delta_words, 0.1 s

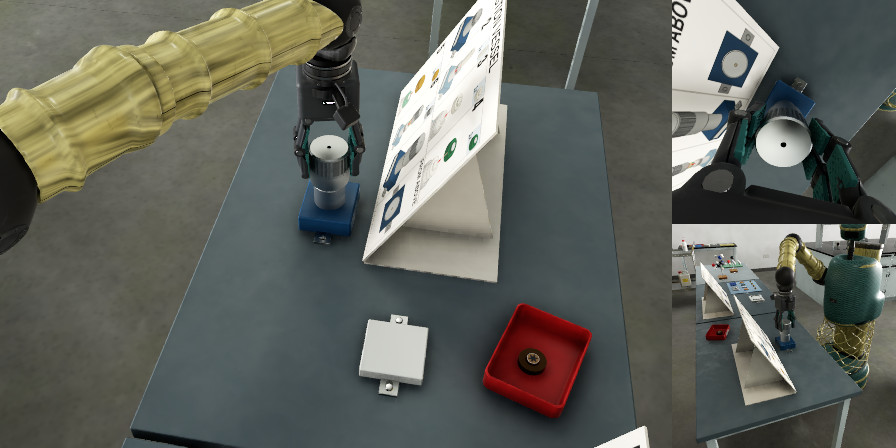R -11 679 790, 1 100 1, -100 1 -6, 56. Base. Camera 794, 0 72 70, 100 0 0

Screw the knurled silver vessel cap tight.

R right 0 open 11 B500500500
